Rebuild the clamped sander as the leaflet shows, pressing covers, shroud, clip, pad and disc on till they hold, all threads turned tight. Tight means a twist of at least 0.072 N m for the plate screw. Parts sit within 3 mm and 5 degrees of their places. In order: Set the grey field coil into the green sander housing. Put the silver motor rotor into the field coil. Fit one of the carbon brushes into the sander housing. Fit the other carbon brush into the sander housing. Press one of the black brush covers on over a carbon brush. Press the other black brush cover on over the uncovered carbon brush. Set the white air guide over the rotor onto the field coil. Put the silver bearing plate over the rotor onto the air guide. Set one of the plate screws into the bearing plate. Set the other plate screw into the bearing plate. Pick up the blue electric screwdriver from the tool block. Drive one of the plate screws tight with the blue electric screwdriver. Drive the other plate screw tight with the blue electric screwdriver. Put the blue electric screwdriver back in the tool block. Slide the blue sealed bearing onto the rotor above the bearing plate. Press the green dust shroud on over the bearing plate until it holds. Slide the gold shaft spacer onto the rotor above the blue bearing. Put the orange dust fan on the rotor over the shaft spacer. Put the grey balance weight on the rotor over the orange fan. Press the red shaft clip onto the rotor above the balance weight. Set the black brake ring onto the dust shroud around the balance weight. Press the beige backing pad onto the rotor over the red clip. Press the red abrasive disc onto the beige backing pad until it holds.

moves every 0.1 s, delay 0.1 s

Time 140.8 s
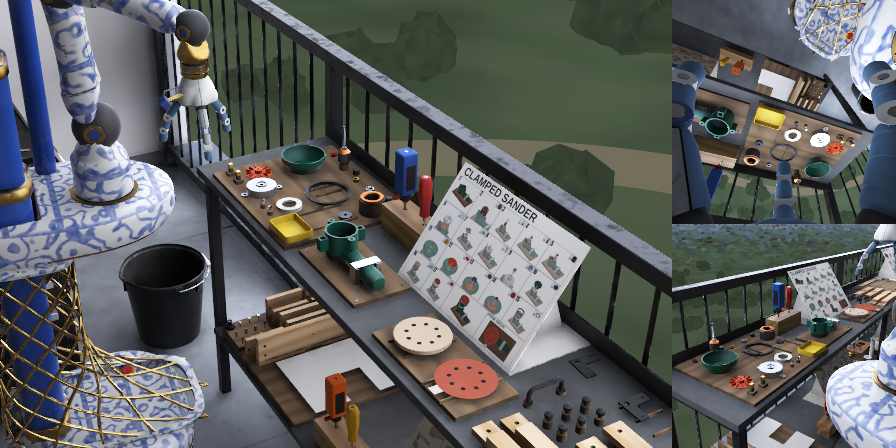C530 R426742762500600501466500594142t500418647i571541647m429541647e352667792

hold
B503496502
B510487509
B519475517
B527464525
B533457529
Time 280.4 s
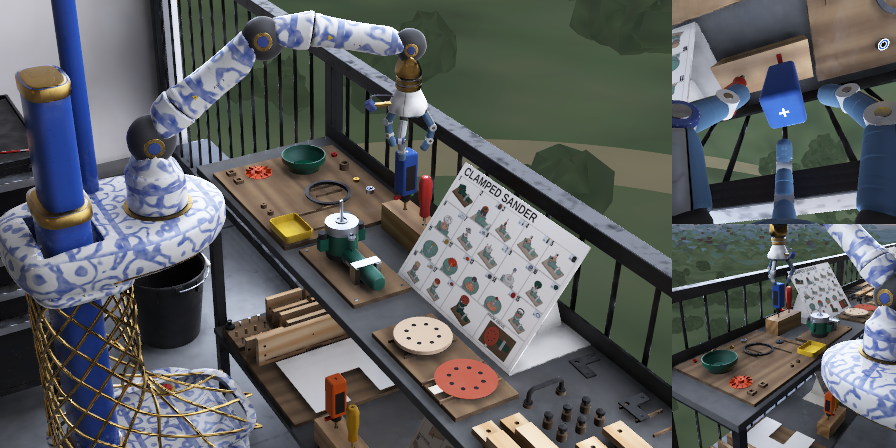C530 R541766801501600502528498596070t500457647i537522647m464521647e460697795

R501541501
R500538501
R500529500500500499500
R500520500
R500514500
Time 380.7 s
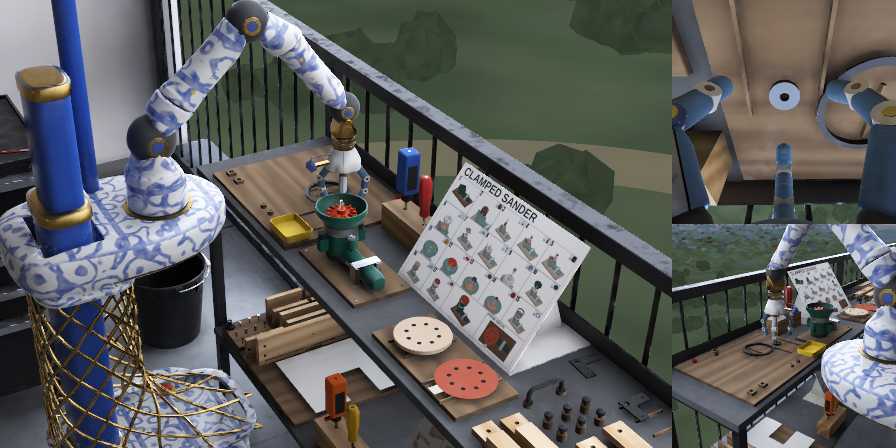C530 R503811820499600501500499600086t500443647i542524647m459523646e451689803

Rt500509500i490494488m511494488
R500500500t500510496i490494489m509495491
Rt500512492i496498495m504498496
Rt500512489i497498497m503498499
R500500500t500512490i498499499
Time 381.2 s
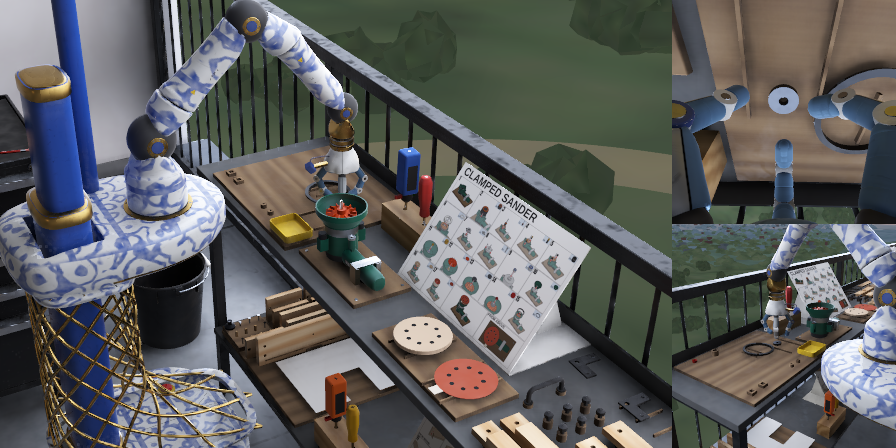C530 R502811820499600501497499600052t500459643i527515634m474515633e450689802

Rt500507498i499499499m503498499
Rt500496503i499500500m501500500
Rt500497500i499499500
Rt500501496m499501500
Rt500505495
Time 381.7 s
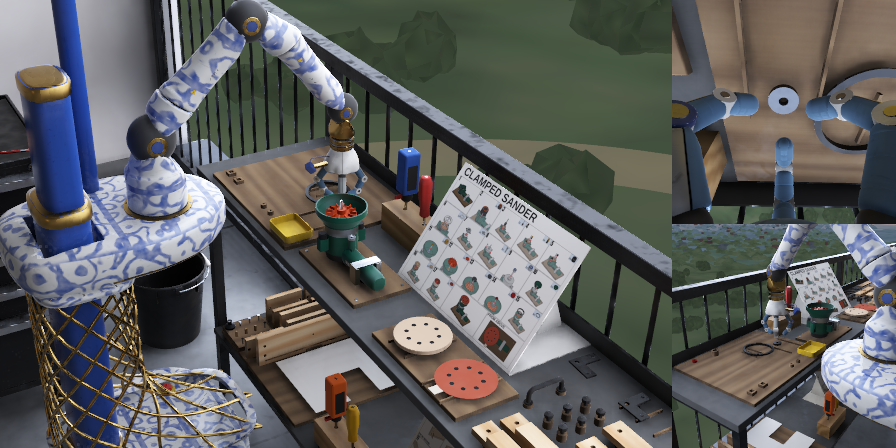C530 R502811820499600501497499600045t500466637i526515633m476514633e450689802

Rt500501498i498499499m501499499
Rt500498500i499500500m499500500
R500505500t500498500m500499500
R500512500t500502499i497499499m503498499
R500516500500500499500t500503499i496498498
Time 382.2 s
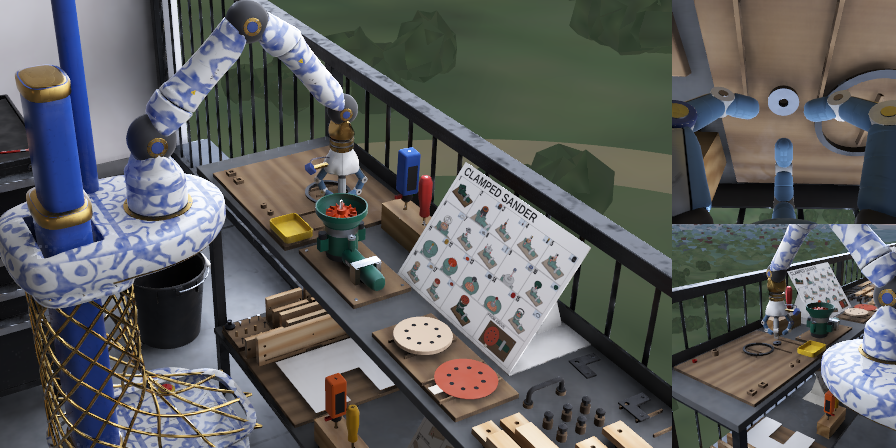C530 R502812820499600501497499600043t500468633i524514633m476514632e451690802

R500517500t500503499
R499514500t500501500i502501501m498502501
R500511499t500501500
R500506499m497502501
R500502500
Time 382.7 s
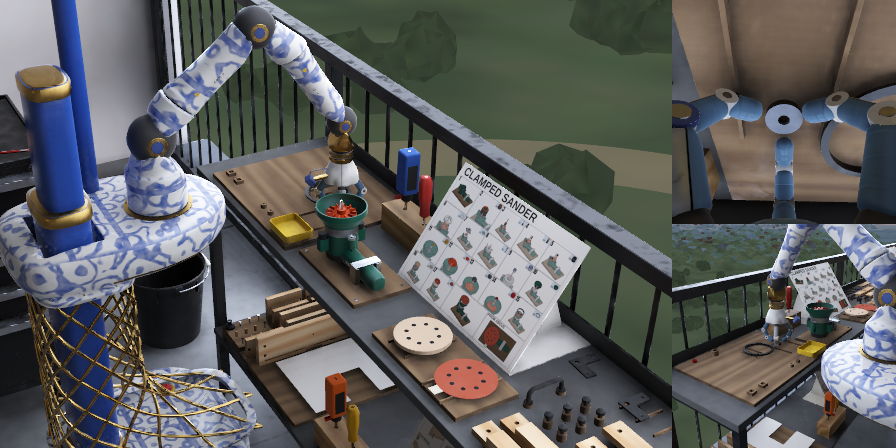C530 R502820820500600501497499600040t500471632i523514632m476514632e454694804

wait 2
Rt500502500i499499500m501499500
Rt500506500i496497500m504497500
hold
Rt500504500i495498500m504498500
Rt500503500i495498500m504498500
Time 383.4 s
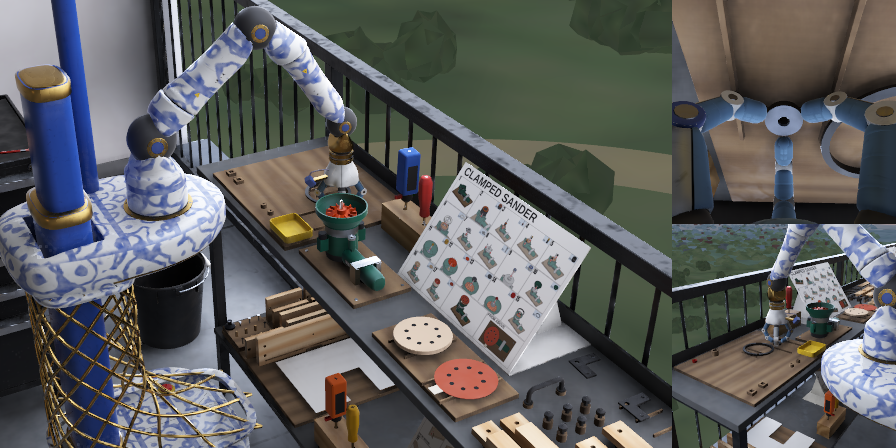C530 R502820820500600501497499600033t500476632i521512633m478512632e455694804

Ri495498500m504498500
Rt500503500i498499500m504498500
Rt500500499i498498498m502499499
Rt500501498i496497497m503498497
Rt500500499i497498498m502498498
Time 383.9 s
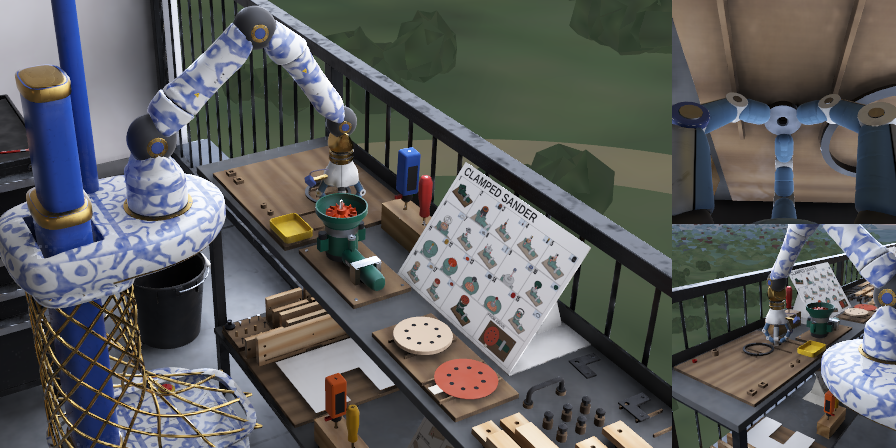C530 R502820820500600501497499600027t500478633i518511633m481511633e455694804

hold
hold
R502501501
R505501502
R508501504
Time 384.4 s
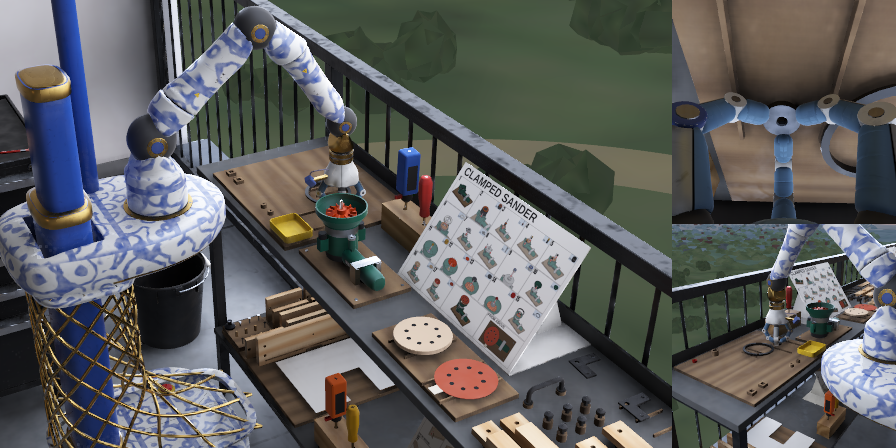C530 R503820820500600501497499600027t500477632i518510632m481510632e455694804

R511502505t500502499m503499498
R512502506
R512501506t500501500
R512501505500500500500
R512501505
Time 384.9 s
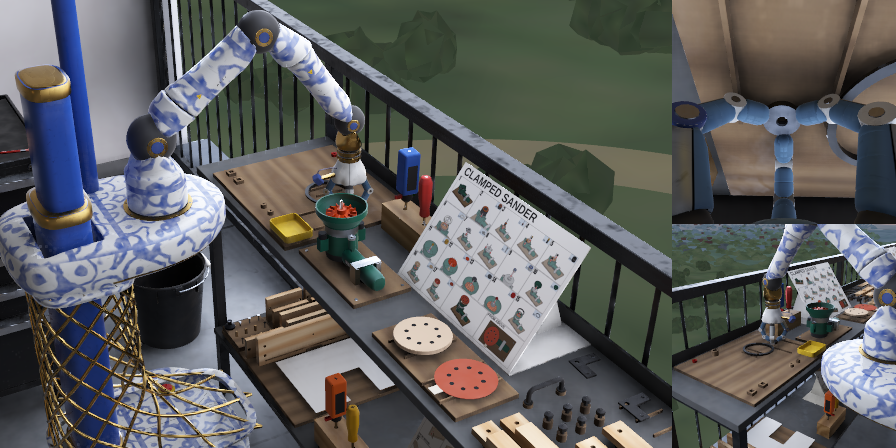C530 R508820822499600501497499600027t500477631i518510632m481511632e457697805

R513501504
R513501504
R513501503
R514502503
R513502502
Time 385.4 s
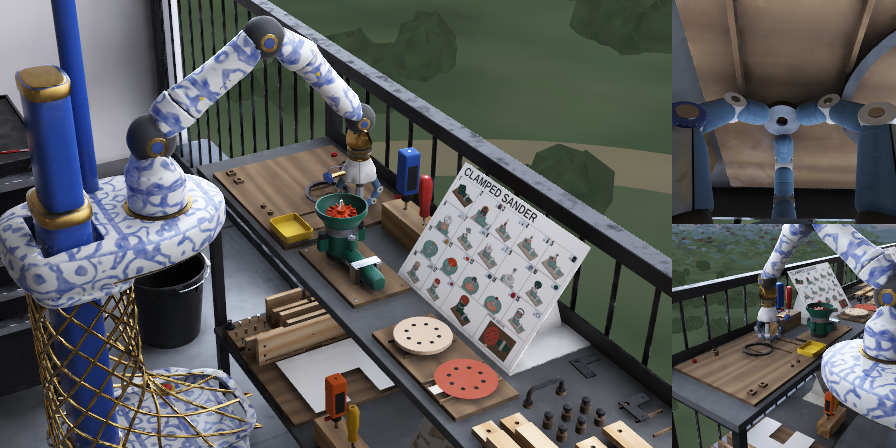C530 R514820825499600501497499600027t500477632i518510632m481511632e460701806

R512502502
R508502501m502498499
hold
hold
hold
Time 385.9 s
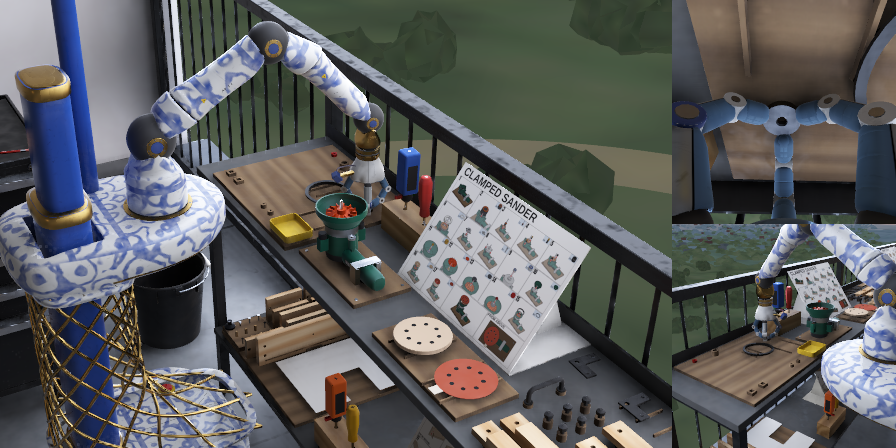C530 R518820825499600501497499600028t500477632i518510632m481511632e462703806

R500500500
hold
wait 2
Ri499499499m501499499
Rt500501500i500499500m501500500
Rt500499500i501500500m499500500
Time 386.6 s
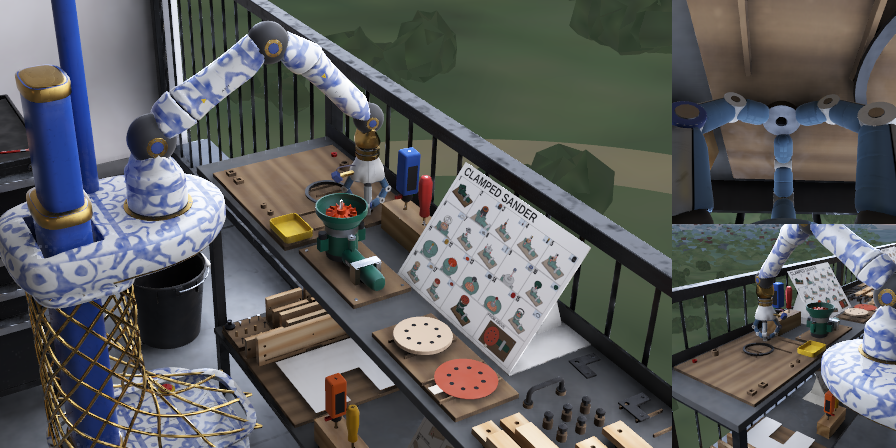C530 R519820825499600501497499600028t500477632i517510632m481510632e462703806

Rt500498500i502501500m498501500
Rt500497500i502502500m497501500
Rt500497500i503502500m497502500
Rt500496500i506503500m496503500
hold
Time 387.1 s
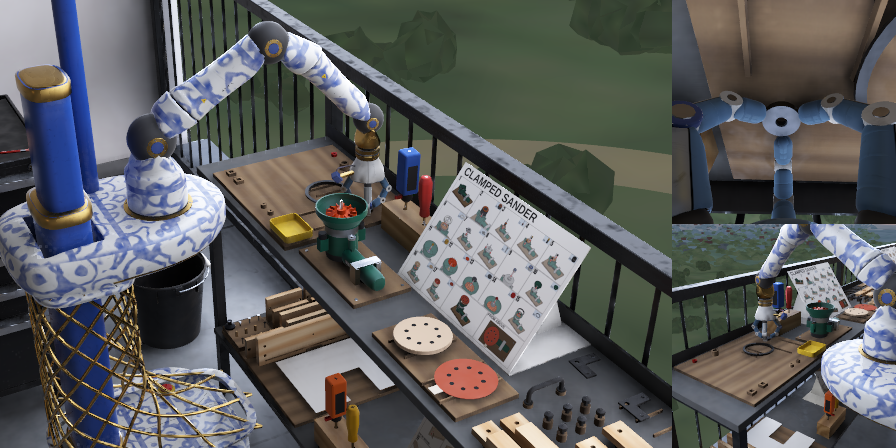C530 R518820825499600501497499600034t500474632i520512632m478512632e462703806

hold
Rt500500501
Rt500500501
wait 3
R500501500
R501502499
R501503498
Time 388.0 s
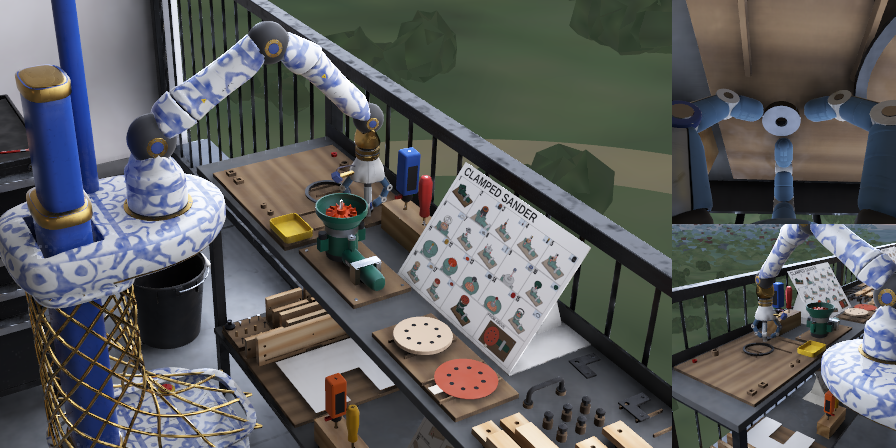C530 R519820825499600501497499600041t500471633i525514632m475514632e462703806

R500504499
R500504500
hold
Rm500501501
Ri500501501
hold
Rt500504501i497499501m503499501
R500502500t500505501i496498501m504498501
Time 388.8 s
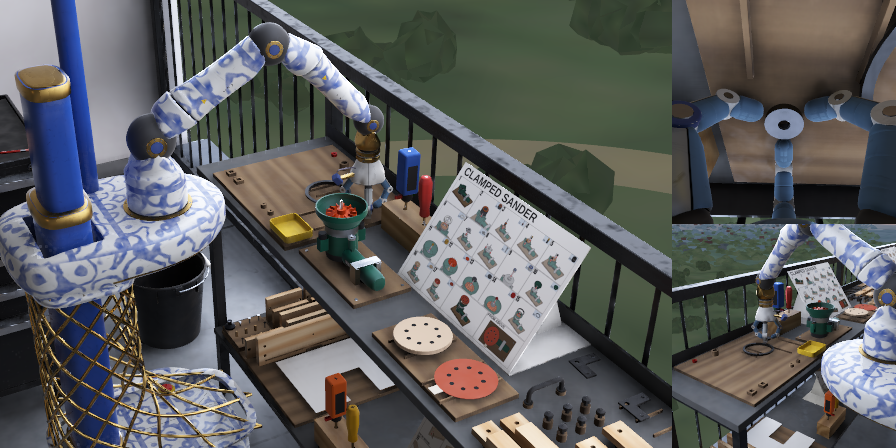C530 R519821825500600501497499600041t500472632i525514632m476514632e462704806

hold
R499502500t500503500i496498500m504498500
Rt500503500i496498500m504498500
Ri496498500m504498500
Rt500499500i499499500m501499500
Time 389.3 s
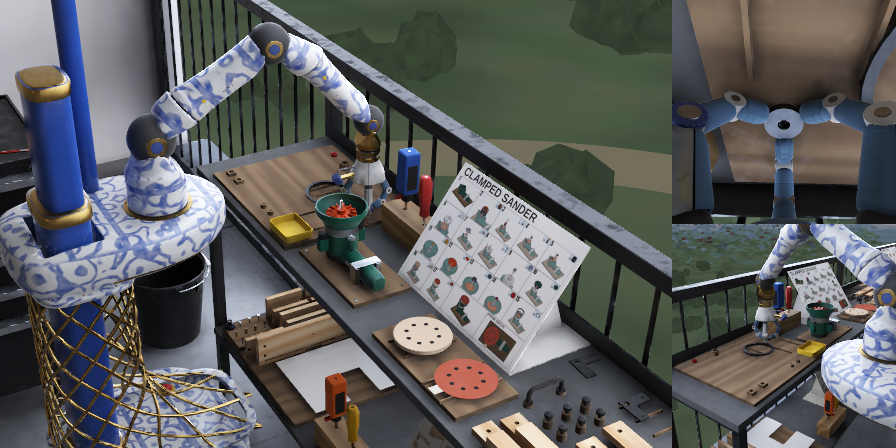C530 R519821825500600501497499600030t500477632i520512632m480512632e462704806

Rt500501499i497498498m503498498
Rt500501498i496498497m504498497
R500500500t500503499i495498498m505498498
R500494500
R500489500m504498499
R500486500
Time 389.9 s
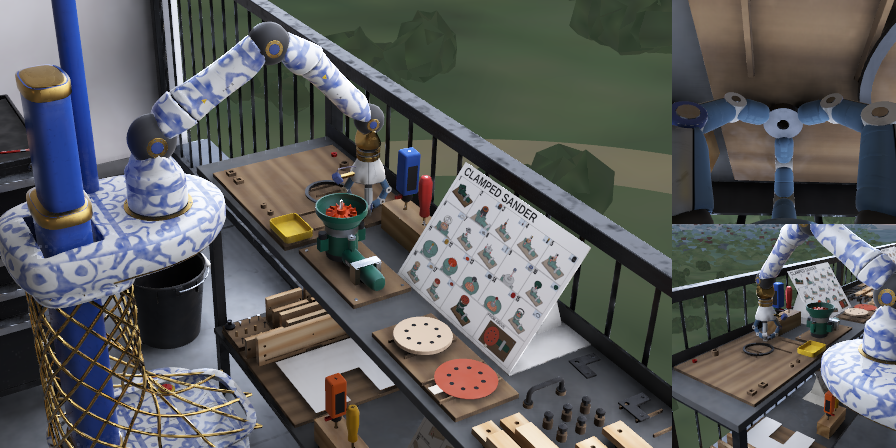C530 R519820825499600501497499600029t500477632i519511632m481511632e462704806

R500488500
hold
hold
hold
R498492499
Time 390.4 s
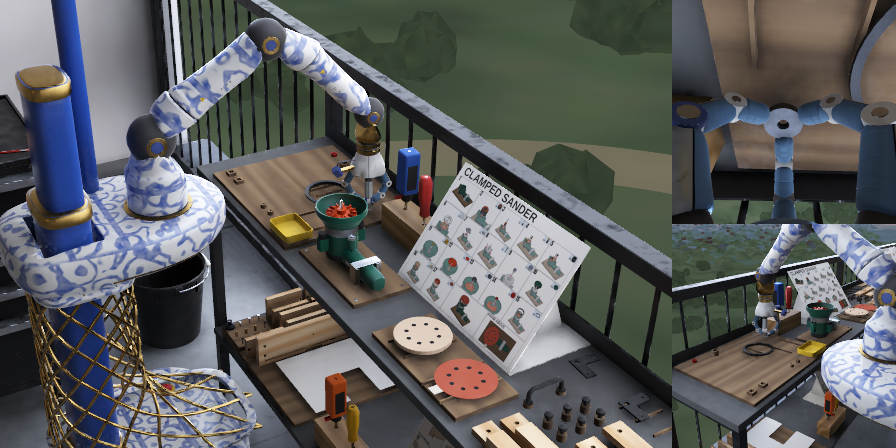C530 R519816825499600501497499600029t500477632i519511632m481511632e460701805

R496485497
R492481493
R489481489
R485480486
R483479484i496497498m504497498
